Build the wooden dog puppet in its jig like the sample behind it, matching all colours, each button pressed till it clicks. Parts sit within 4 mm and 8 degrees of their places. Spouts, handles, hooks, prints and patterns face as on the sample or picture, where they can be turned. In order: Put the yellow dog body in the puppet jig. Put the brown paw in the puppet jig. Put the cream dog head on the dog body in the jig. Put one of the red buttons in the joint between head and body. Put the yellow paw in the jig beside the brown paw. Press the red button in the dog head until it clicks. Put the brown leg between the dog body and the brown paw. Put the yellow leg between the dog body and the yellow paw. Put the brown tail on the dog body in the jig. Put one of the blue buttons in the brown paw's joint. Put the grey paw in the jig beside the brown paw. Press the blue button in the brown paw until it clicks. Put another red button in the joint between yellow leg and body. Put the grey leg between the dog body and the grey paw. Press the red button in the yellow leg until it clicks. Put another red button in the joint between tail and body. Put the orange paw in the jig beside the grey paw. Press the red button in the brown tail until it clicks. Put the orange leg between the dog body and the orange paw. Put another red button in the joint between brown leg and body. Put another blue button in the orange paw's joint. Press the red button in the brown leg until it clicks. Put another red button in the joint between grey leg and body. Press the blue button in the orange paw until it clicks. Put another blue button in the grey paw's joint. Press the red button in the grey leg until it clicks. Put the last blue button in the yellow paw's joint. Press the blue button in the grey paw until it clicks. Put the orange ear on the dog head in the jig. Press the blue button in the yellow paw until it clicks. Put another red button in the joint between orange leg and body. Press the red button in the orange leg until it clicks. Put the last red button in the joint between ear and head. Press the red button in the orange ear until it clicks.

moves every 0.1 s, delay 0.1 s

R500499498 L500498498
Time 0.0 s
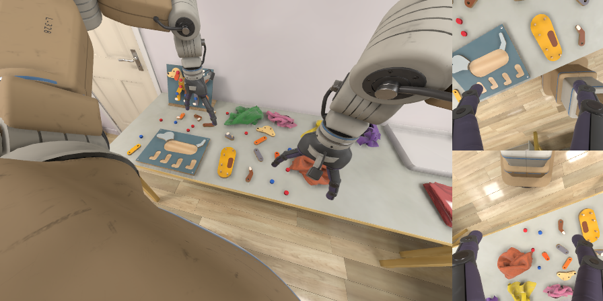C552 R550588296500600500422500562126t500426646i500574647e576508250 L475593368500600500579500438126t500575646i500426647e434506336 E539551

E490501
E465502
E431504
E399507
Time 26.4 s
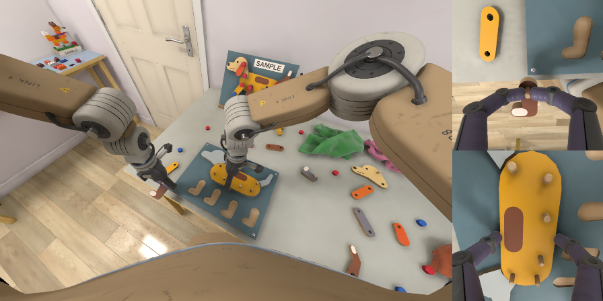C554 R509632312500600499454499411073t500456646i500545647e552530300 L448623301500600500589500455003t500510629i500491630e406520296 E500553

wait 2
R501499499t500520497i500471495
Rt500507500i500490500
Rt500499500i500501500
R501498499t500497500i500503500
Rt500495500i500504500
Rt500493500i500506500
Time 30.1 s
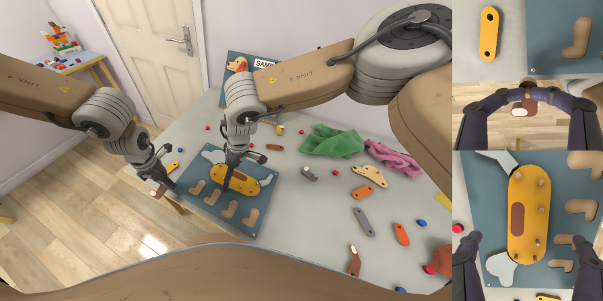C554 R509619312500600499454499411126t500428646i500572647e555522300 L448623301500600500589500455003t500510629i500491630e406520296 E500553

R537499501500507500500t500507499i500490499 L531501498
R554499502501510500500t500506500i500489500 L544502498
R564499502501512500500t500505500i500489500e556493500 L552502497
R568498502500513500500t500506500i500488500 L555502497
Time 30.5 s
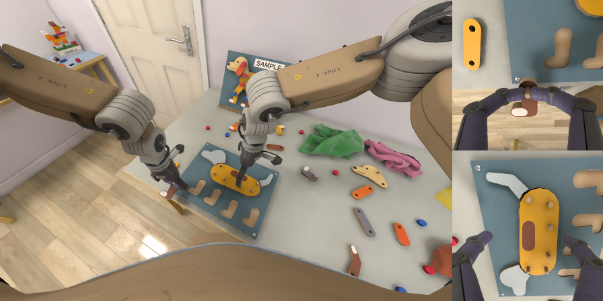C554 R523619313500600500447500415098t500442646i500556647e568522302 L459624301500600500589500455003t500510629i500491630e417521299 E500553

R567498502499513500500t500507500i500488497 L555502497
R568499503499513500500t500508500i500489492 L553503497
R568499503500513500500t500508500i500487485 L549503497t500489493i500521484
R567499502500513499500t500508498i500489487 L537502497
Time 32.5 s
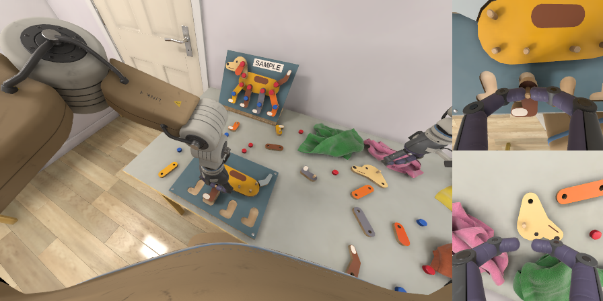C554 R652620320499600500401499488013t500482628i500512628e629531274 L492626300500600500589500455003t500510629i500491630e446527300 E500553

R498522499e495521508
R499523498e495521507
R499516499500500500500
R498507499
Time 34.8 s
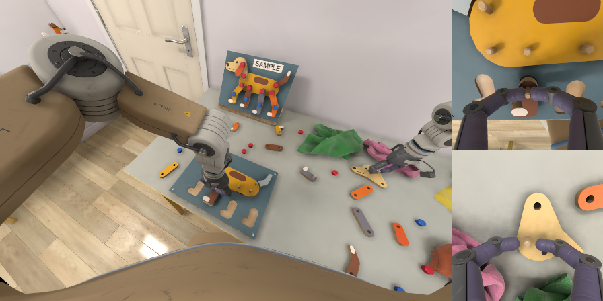C554 R652637321499600500401499488020t500482630i500518631e626543278 L491632300497600500589503454003t500510629i500491630e449531300 E500553

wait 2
L499499499
hold
Rt500506500i500495500
L499500499
Rt500506500i500495500 L499502499499500499500
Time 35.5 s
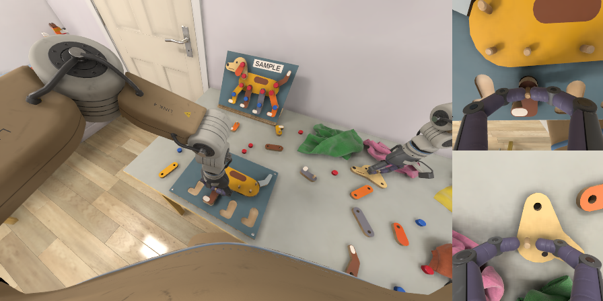C554 R652638321499600500401499488018t500483630i500517631e626544278 L491632300497600500589503454003t500510629i500491630e449531300 E500553

Rt500504500i500495500 L499503499
Ri500495500 L499502499
Rt500497500i500495500 L499502499
Rt500501498i500496498 L499502499
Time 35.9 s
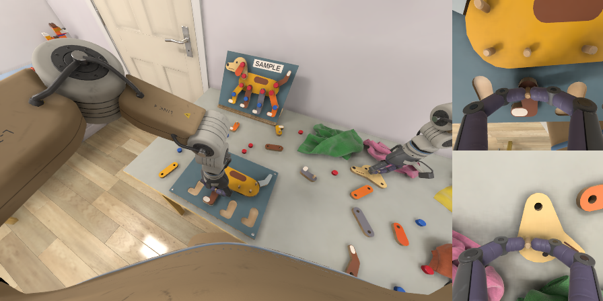C554 R652638321499600500401499488006t500489631i500511631e626544278 L491634300498600499589502454003t500510629i500491630e449532300 E500553

Rt500507495i500489493 L499501499
Rt500513492i500484488
Rt500513492i500482487
Rt500513492i500481487
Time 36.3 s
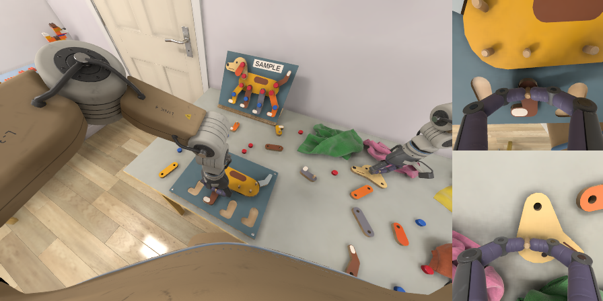C554 R652638321499600500401499488003t500489629i500509630e626544278 L491634300498600499589502454003t500510629i500491630e449533300 E500553

R498497498 Lt500492495i500517488
R496491498 Lt500497499i500506497
R492482498 Lt500501500i500499500
R478470499 Lt500503500i500497500
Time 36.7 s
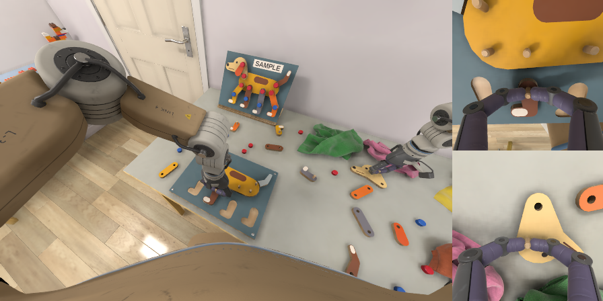C554 R652637321499600500401499488003t500490629i500509630e626543278 L491634300498600499589502454003t500511629i500491630e449533300 E500553

R461464500 Lt500505500i500495500
R445471501 Lt500508500i500492500
R434484502 L499497499t500506500
R429494502 L499491499t500503500
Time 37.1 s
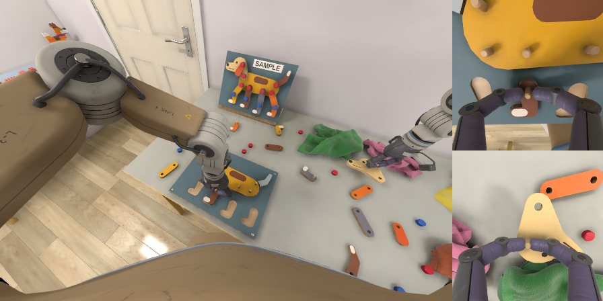C554 R638625322500600501401500488003t500490629i500509630e631536272 L491634300498600499589502454013t500516630i500486630e449533301 E500553

R428498502e487494517 L498482499i500498501
R427498502e481492523 L491470501500496500500
R428498501e476495528 L482462504500492500500e481471499
R428498501e471495531 L465469510500484500500t500499500e465475501
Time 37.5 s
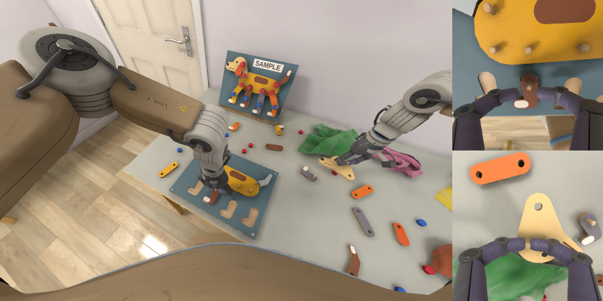C554 R610624323500600501401500488003t500490629i500509630e627533277 L490627300498600499590502456021t500519630i500482631e446527300 E500553

R429498502e465494533 L451482514500477500500e453487502
R429499502 L441494516500472501500
R429499502500501500500 L438497518500470501500
R428499502e449501530 L436499519501469501500
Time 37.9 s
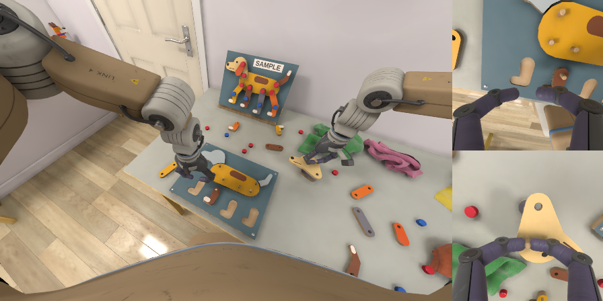C554 R581624324500600500401500488003t500490629i500509630e614531289 L473619305498600499599502483020t500518630i500481631e428521301 E500553

R429498502e446495527 L436499518501469500500
R430498502e441497522 L435499518500469500500
R430497502e439500517 L436499518500470501500
R429499502 L436500518500469501500
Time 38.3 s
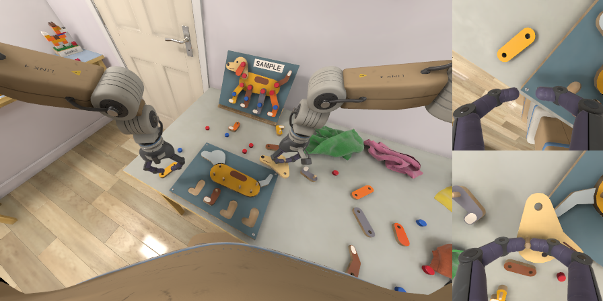C554 R553624325501600500401501489003t500490629i500509630e593531300 L447619313499600498596501528020t500518630i500481631e405521296 E500553

R431498503 L437498519501469501500
R437499502 L437498519501470501500
R446499501 L438499518501470501500
R464498500t500512492i500480485 L439498518501470501500
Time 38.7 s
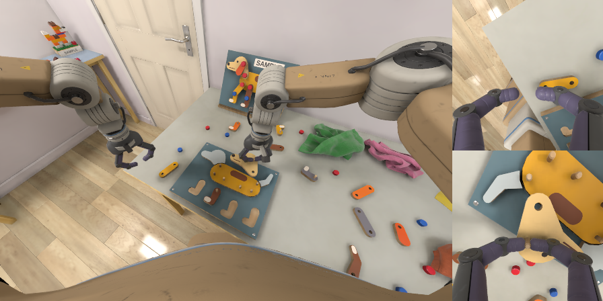C554 R524624326501600500401501489003t500490629i500509630e567532303 L421619321499600498575502566020t500518630i500481631e389523287 E500553

R480498499 L439498518501470501500
L440498518502470501500e493505495
R500499499 L439498518502470501500e500506501
R501499499500500501500 L444498517501473501500
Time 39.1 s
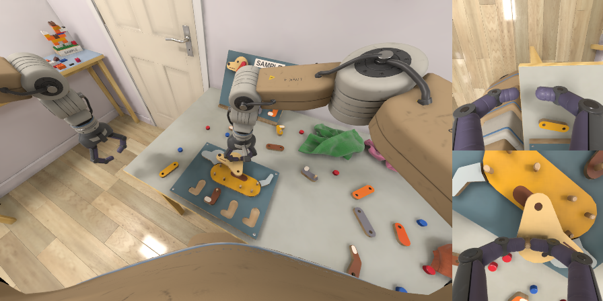C554 R514624327501600500401501489003t500490629i500509630e557533302 L395619329500600498540501592020t500518630i500481631e382526282 E500553

L452498515501476501500
L467498511502483501500
R502498499 L483498505501491501500
hold
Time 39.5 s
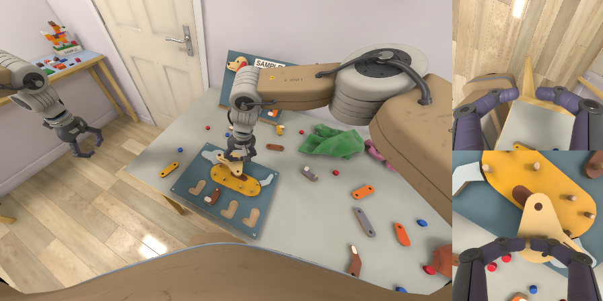C554 R514624327500600500401500489003t500490629i500509630e557533302 L374619335501600500506500600020t500518630i500481631e384529284 E500553

L500498499
hold
hold
hold
hold
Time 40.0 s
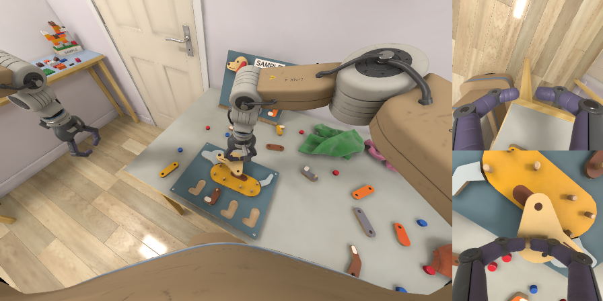C554 R514624327500600500401500489003t500490629i500509630e557533302 L373619336500600500504500600020t500518630i500481631e385530285 E500553

R502499498 L503498498
R504499498 L504498497
L504498497
R503499499
hold
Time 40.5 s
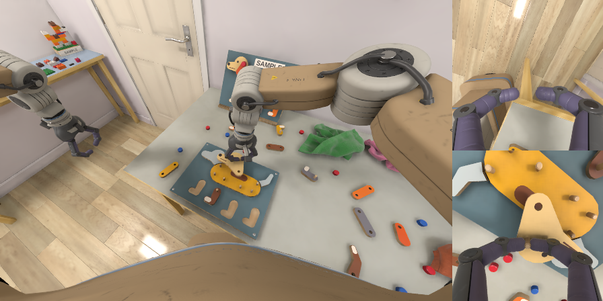C554 R514624327500600500401500489003t500490629i500509630e558533302 L373619335500600500504500600020t500518630i500481631e385529285 E500553

hold
hold
R501498498 B504507500
B511519501
B518532501
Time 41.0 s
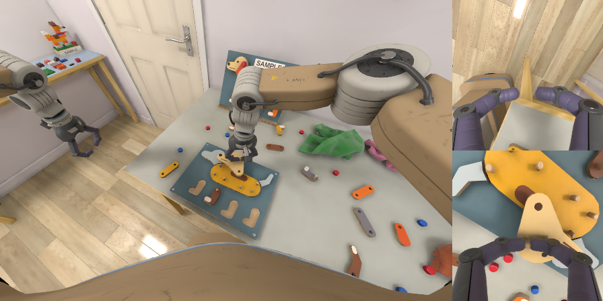C554 R514624327500600500401500489003t500490629i500509630e557534302 L373618336500600500504500600020t500518630i500481631e384529285 E500553

B521538501
B521536501
B515526501
hold
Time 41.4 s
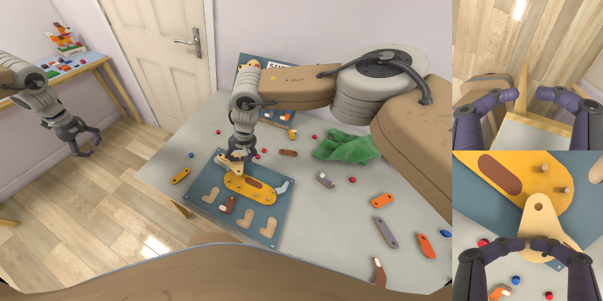C554 R515624327500600500401500489003t500490629i500509630e558534301 L374619335500600499504501600020t500518630i500481631e386530284 E500553

hold
hold
hold
hold
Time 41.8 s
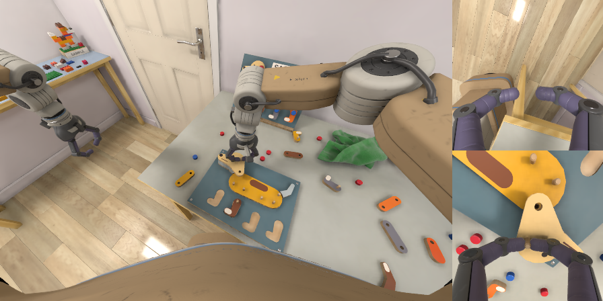C554 R515624327500600500401500489003t500490629i500509630e558533302 L374618335500600500504500600020t500518630i500481631e384529285 E500553

hold
hold
hold
R502499499500499502500
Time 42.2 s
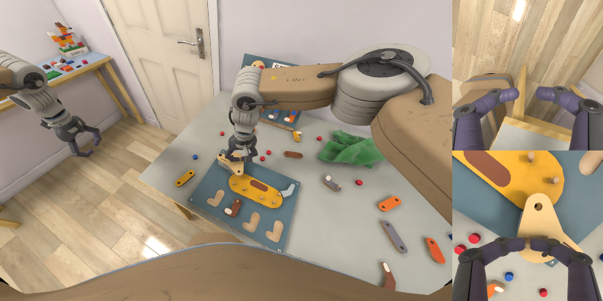C554 R515624327500600500401500489003t500490629i500509630e558533302 L374619335500600500504500600020t500518630i500481631e385529285 E500553

R502501501499498502500
R503503500499498502500
R502504499
R501503498
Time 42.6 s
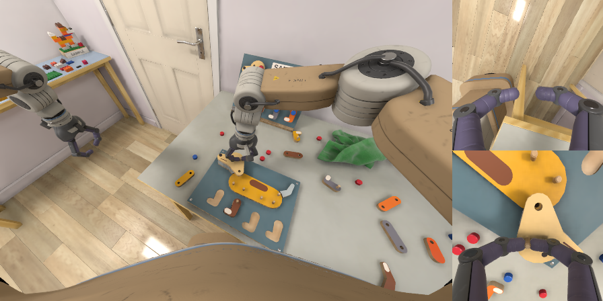C554 R515625327498600499401498487003t500490629i500509630e559534302 L373619335500600500504500600020t500518630i500481631e385529285 E500553

R501502499
hold
hold
hold
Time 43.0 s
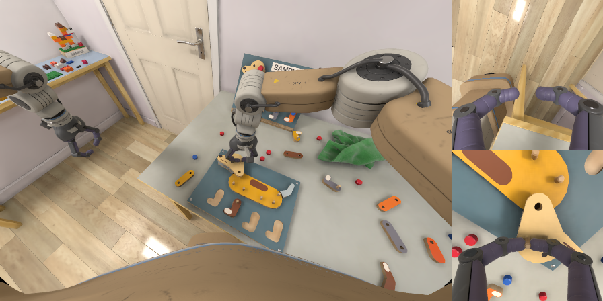C554 R515626327498600499401498486003t500490629i500509630e559535302 L373619335500600500504500600020t500518630i500481631e385529285 E500553

hold
R500499499
R500501499
R501502498
R501503498
R501503498
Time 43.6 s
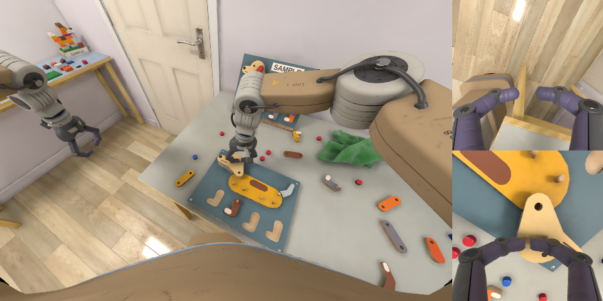C554 R515627327498600499401498486003t500490629i500509630e559536302 L373619335500600500504500600020t500518630i500481631e385529285 E500553

R501503499
R501502499
R501503499t500512493i500479484
R501503498
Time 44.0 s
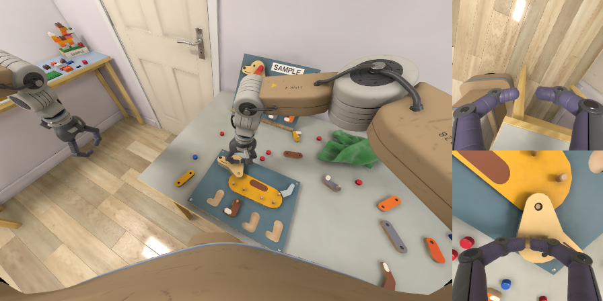C554 R515629327498600499401498486003t500490629i500509630e559537302 L373619335500600500504500600020t500518630i500481631e385529285 E500553

R502503498
R502503498
R501502499
hold
